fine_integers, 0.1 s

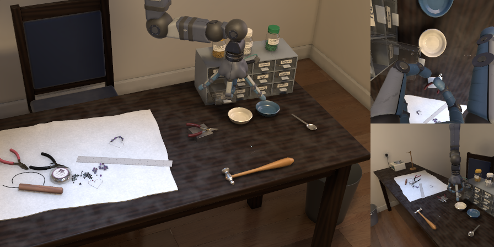R -202 179 123, 0 0 -100, 61 79 -1, 12, tips 0 -14 133, 110 0 133, 0 14 133, -109 0 134. Base. Camera 555 1630 1202, -30 -74 -60, -93 36 2
-20179,17876,12251,-10086,-29720,95,1227,0,-1381,13269,11048,-9,13291,-16,1446,13279,-10890,-1,13413,0,0,0

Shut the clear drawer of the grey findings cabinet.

-20063,19022,12082,-7705,-30421,11,1132,0,-1365,13259,11432,-9,12903,-19,1388,13274,-11390,-1,12913,-8,0,0
